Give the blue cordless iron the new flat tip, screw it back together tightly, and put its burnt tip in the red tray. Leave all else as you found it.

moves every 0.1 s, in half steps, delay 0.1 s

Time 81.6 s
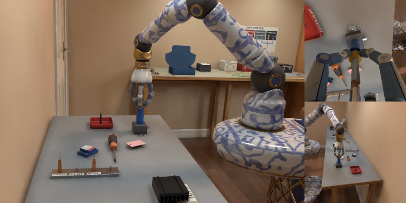C514 R491582567500600500575500434021t500482646i516509646m483509646e538484510

R500500500500546500500
Re488520481
Rt500511495i485494493m513492494
hold
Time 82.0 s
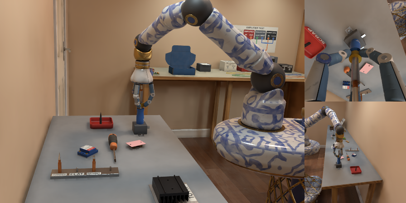C514 R491582567500600500560500420021t500482646i516509646m483509646e534489505

Rt500507497i490496496m509495496
Rt500502499i498498499m502499499
Rt500499500i501500500m500501500
Rt500498500i501500500m499501500
Rt500498500i502501500m499501500
Rt500498500m498501500
Rt500497500i503501500m497501500
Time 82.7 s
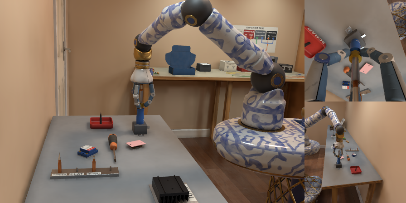C514 R491582567500600500560500420028t500478646i519511647m481511647e534489505

Ri503501500
Ri502501500m499501500
Rt500499500
R500500500500486500500
R500500500500442500500i500501500
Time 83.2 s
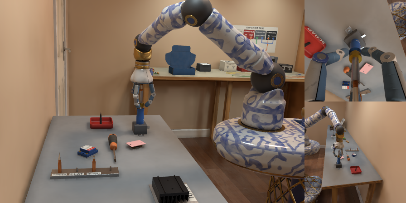C514 R491582567500600500561500421032t500476647i521511647m479512647e534489505

R500498500500400500500
R501498502500380500500
R500500500500376500500
R500500500500376500500
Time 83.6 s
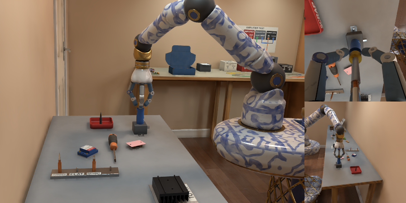C514 R491582567500600500598500479032t500476647i521512647m479512647e538484510

R500498500498378501500
R502498499497378499500
R500500500500378500500
R500500500500378500500
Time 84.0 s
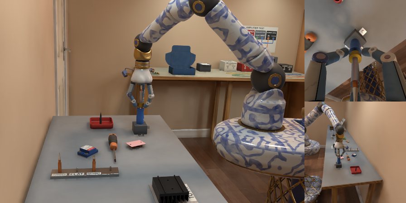C514 R491582567500600500578500562032t500476647i521512647m479512647e542480517

R500498500498376501500
R500498500497376499500
R500500500498378501500
R500500500500378500500
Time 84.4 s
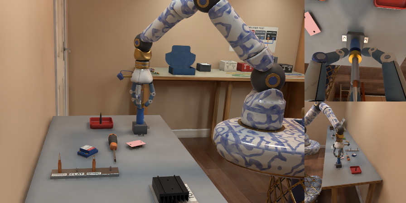C514 R491582567500600500501500600032t500476647i521512647m479512647e546477524

R501498502500378500500
R500500500497378499500
R500500500497378499500
R500500500498376501500
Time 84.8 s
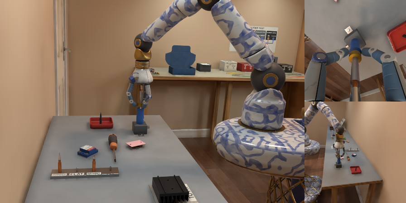C514 R491582567500600500424500565032t500476647i521512647m479512647e549475530

R500498500500376500500
R500500500500378500500e510498520
R500500500498378501500
R502500499497376499500
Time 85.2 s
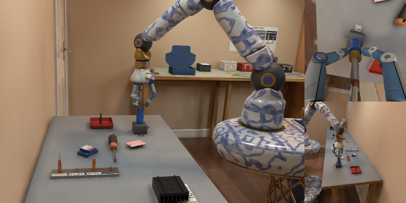C514 R491582567500600500402500482032t500476647i521512647m479512647e552475535

R501498502500376500500
R500500500500378500500
R499500498500378500500
R500500500500378500500
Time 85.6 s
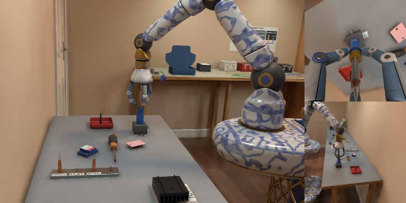C514 R492582567500600500452500412032t500476647i521512647m479512647e554475541

R500500500498378501500
R500500500497376499500
R500500500500376500500
R500498500500378500500
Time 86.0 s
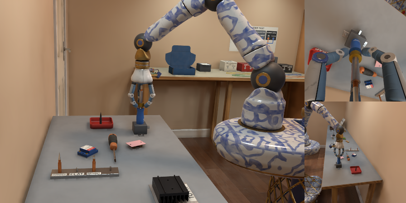C514 R492582567501600500538500407032t500476647i521512647m479512647e557476547

R502498499500392500500
R500500500500436500500
R500500500
R500500500498498501500
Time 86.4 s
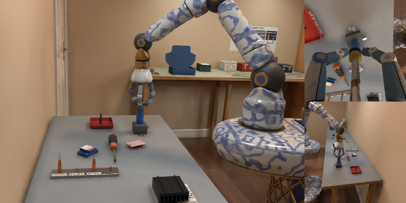C514 R492582567500600501584500446032t500476647i521512647m479512647e558476550

hold
hold
Rt500504500i496497500m504498500
Rt500505500i495497500m505497500
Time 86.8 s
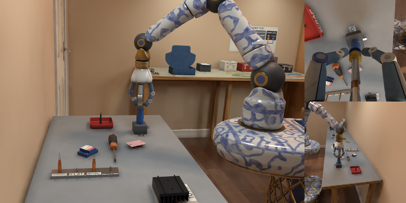C514 R492582567500600500584500446032t500476647i521512647m479512647e559476550

Rt500505500i495497500m505497500
Rt500505500i494497499m501499499
Rt500501499i497498498m503498498
Rt500505498i492495496m509495496
Rt500507496i489494494m513493494
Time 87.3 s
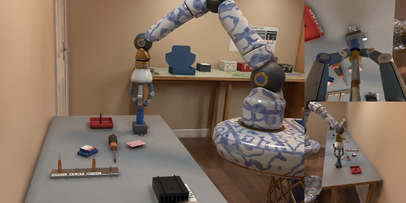C514 R492582567500600500584500446023t500481646i517510647m483510647e559476550

Rm512494495
R500498500500514500500
R500498500502558499500
R500498500502600499500
R500498500500620500500t500507497i488495494m511492494
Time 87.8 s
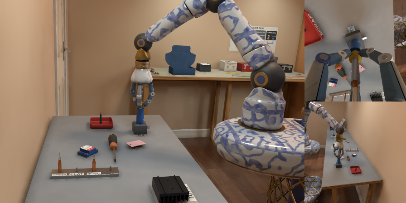C514 R492582567500600500566500425022t500481646i517508647m484510647e557476548

R500498500500622500500t500509497i486495494m511491494
R500500500502622499500t500510496i484494493m513490493
R500500500502624499500
R500498500502624499500
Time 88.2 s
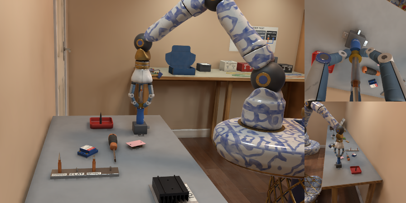C514 R492582567500600500485500401021t500482646i517508647m484510647e555475542

R500500500500622500500
R500500500500622500500
R500500500500624500500
R500500500502624499500
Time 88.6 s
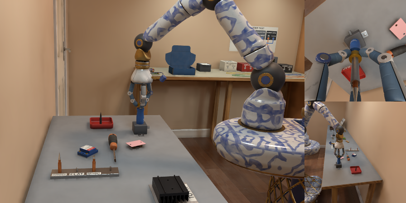C514 R492582567500600500414500449021t500481646i517508647m484510647e552475536

R500500500502624499500
R500500500502622499500
R500500500500622500500i484495493m512490493
R500500500500622500500e483506466
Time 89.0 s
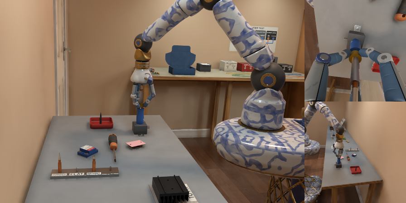C514 R491582567500600500406500534021t500481646i517508647m484510647e549475531

R500500500502624499500
R500500500502624499500
R501500502503622501500
R501500502501622502500
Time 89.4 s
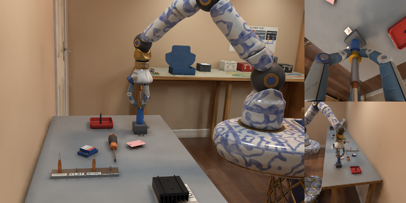C514 R491582567500600500467500594021t500481646i516509647m484509647e546477524

R500500500500624500500
R500500500502624499500
R502500499502622499500
R502500499502622499500
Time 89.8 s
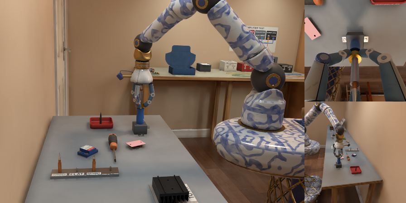C514 R491582567500600500552500585021t500481646i516509647m483509647e542479518

R500500500500624500500
R500500500502624499500
R500500500502622499500
R500500500502622499500
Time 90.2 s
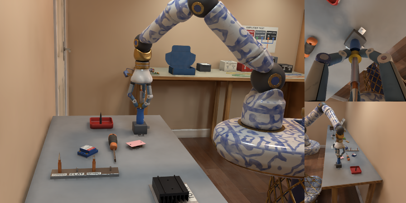C514 R491582567500600500599500513021t500481646i516509647m483509647e538484511

R500500500503624501500
R500500500503624501500
R500500500500608500500
R500500500500564500500
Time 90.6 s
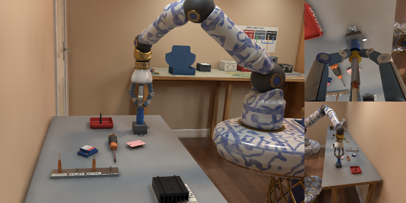C514 R491582567500600500574500433021t500481646i516509647m483509647e535488506

hold
hold
Rt500509496i487494494m512492494
Rt500504498i494497497m506496497
Rt500499500i501500500m499500500
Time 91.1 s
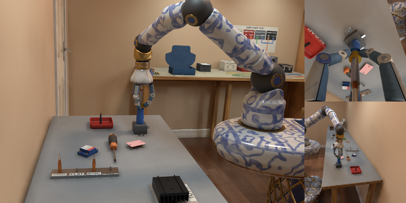C514 R491582567500600500561500420023t500481646i517510647m483510647e535489505

Rt500499500i501501500m499500500
Rt500498500i501501500m499501500
Rt500498500i501501500m498501500
Rt500496500i503502500m497502500
Rt500498500
Ri503502500
Rt500499500
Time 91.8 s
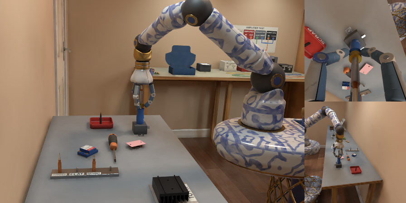C514 R491582567500600500561500421031t500476646i520512647m479512647e534489505

Ri501500499
R500498500500466500500
R500498500500418500500
R500500500498386501500
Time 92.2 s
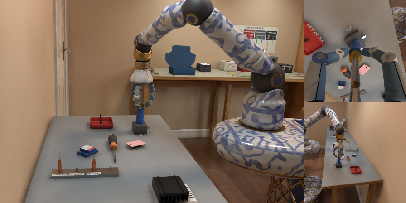C514 R491582567500600500580500439033t500476646i521512646m479512647e536487507

R501500502497378499500
R500498500500376500500e515480527
R500498500500376500500
R500500500500378500500
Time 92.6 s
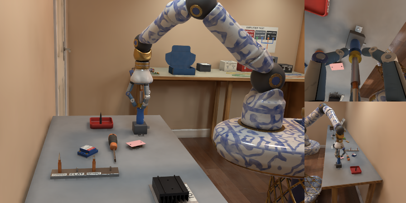C514 R491582567500600500597500523033t500476646i521512646m479512647e539482512

R501500502498378501500
R500500500498378501500
R502498499500376500500
R500498500500376500500
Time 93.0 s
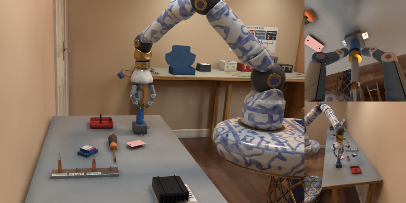C514 R491582567500600500544500590033t500476646i521512646m479512647e543479519

R500500500497378499500
R501500502497378499500
R500500500498378501500
R500498500498378501500
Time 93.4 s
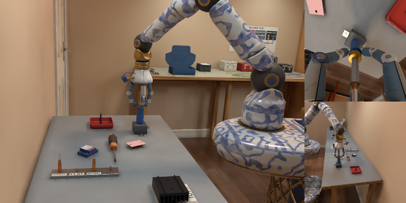C514 R491582567500600500459500591033t500476646i521512646m479512647e547476526

R500498500500378500500
R500500500500376500500
R500500500500376500500
R500500500497378499500
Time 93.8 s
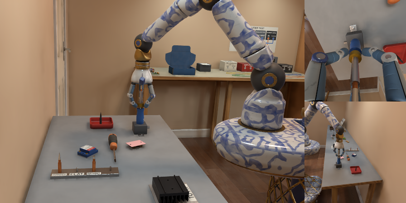C514 R492582567500600500403500525033t500476646i521512646m479512647e550475532

R500500500497378499500
R500500500500378500500
R500498500500378500500
R500498500500378500500
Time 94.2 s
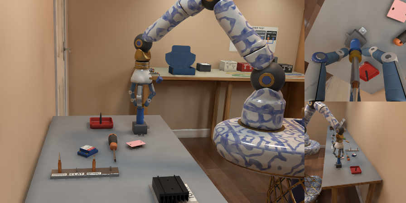C514 R492582567500600500419500442033t500476646i521512646m479512647e553475538

R500500500498376501500
R502500499498376501500
R502500499500378500500e508502520
R500500500500378500500
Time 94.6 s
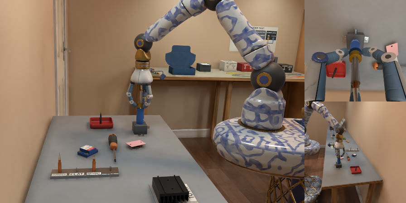C514 R492582567500600500494500400033t500476646i521512646m479512647e555475543

R499500498500376500500
R500500500500376500500
R500500500500380500500
R500498500500414500500
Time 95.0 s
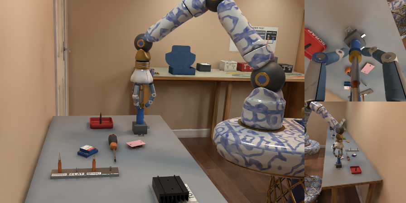C514 R492582567500600500573500432033t500476646i521512646m479512647e558476549

R500498500500460500500
R500500500
hold
Rt500501500i499500500m502499499
Rt500505500i496498500m506497499
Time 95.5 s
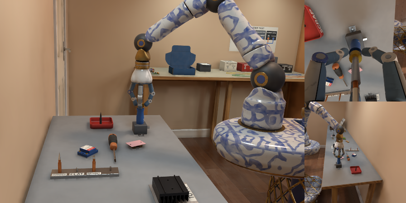C514 R492582567500600501584500446033t500476646i521512646m479512647e558476550

hold
Rt500505500i496498500m504498500
Rt500505500i496498500m500501500
Rt500501500i499500500m501500500
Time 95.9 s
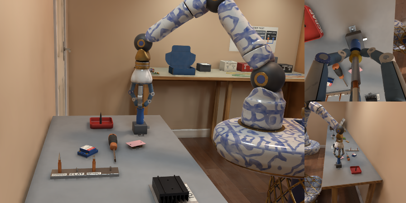C514 R492582567500600500584500446024t500481647i518510647m482510647e558476550

Rt500504498i495497497m507496497
Rt500507496i491494495m511493494
hold
R500500500500534500500i491495496m509494496
R500500500500582500500
R500498500500614500500m509494496
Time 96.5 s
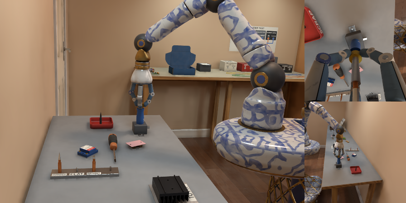C514 R492582567500600500574500432022t500482646i517509646m484509646e557476548

R501498502500622500500t500508497i489495495m510493495
R501500502500624500500t500509496i488495494m512493494
R500500500500624500500t500510496i487494494m513492493
R500500500502622499500
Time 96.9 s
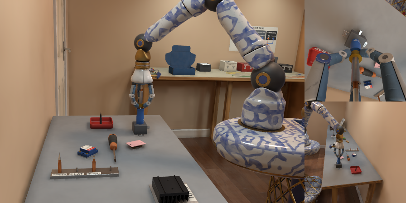C514 R491582567500600500495500400021t500482646i517509646m484509646e555475542

R500500500502622499500
R500500500500624500500
R500500500500624500500
R500500500500622500500
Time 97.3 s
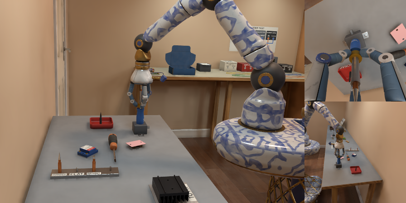C514 R492582567500600500420500440021t500482646i517509646m485509646e552475537

R500500500500622500500
R500500500500624500500
R500500500502624499500
R500500500502622499500
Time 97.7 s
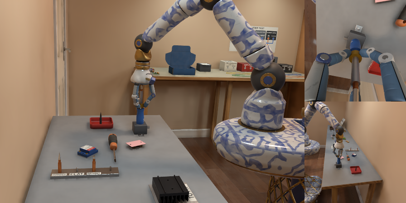C514 R492582567500600500403500524021t500482646i517509646m485509646e549475531

R500500500500622500500
R500500500500624500500
R500500500502624499500
R500500500502622499500t500510495i487495494m512491494
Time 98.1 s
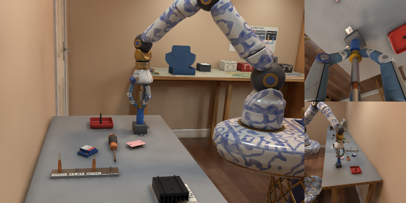C514 R492582567500600500457500590021t500482646i517509646m484509646e546477525

R500500500503622501500
R500500500503624501500
R500500500500624500500e480516464
R501500502500622500500
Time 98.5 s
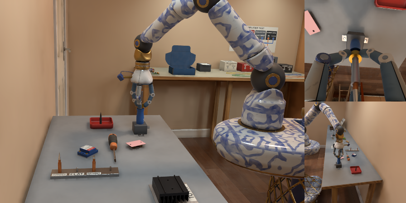C514 R491583567500600500543500590021t500482646i516510646m484509646e543479519

R501500502502622499500
R500500500502624499500
R500500500502624499500
R500500500502622499500
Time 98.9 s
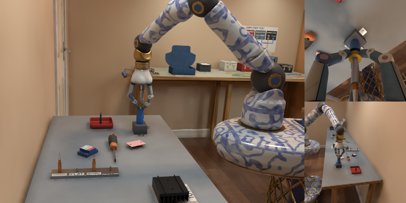C514 R491583567500600500597500524021t500482646i516510646m484508646e539483512

R501500502503622501500
R501500502503622501500m514493493
R500500500500622500500i489493495
R500500500500588500500
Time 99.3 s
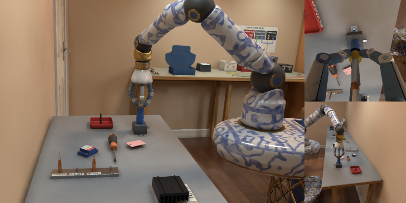C514 R491583567500600500581500441021t500482646i516510646m484509647e535488506

R501500502500540500500
R501500502500510500500t500509496i488494494m512492493
Rt500507497i491496496m509493495
hold
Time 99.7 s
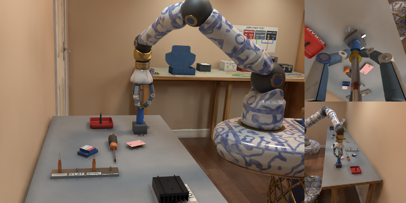C514 R491583567500600500560500420021t500482646i517509646m484509646e534489505

Rt500503499i496498498m504497498
Rt500499500i500499500m501500500
Ri501500500m500501500
Rt500498500i502500500m499501500
Rt500498500i502501500m499501500
Rt500497500i503501500m498501500
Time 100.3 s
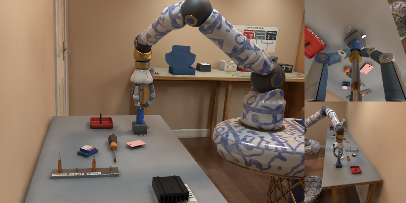C514 R491583567500600500560500420026t500479646i519510646m482511647e534489505

Rt500498500i502501500
hold
Rt500499500i501501500m498501500
R502498499500498500500
R502498499500464500500t500499500
R500500500500418500500
